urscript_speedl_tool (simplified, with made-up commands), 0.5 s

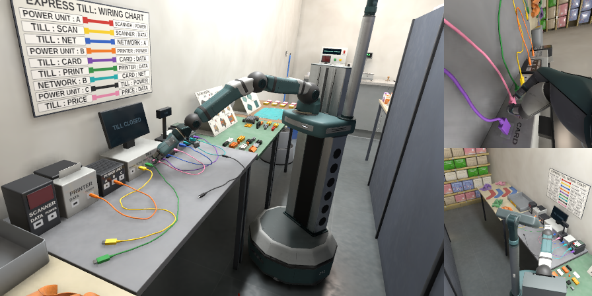R -266 496 1098, -57 79 23, -42 -3 -91, 7, tips 15 26 125, 17 51 126, 6 45 63. Base. Camera 1343, 2 36 93, 100 -5 0

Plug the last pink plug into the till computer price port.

speedl(in_tool([-0.005, 0.000, 0.004, 0.00, 0.00, 0.00]), a=5)
rq_move(255)
set_thumb([0.000, 0.000, 0.000])
set_index([0.000, 0.000, 0.000])
set_middle([0.000, 0.000, 0.000])
set_base([0.000, 0.000, 0.002])
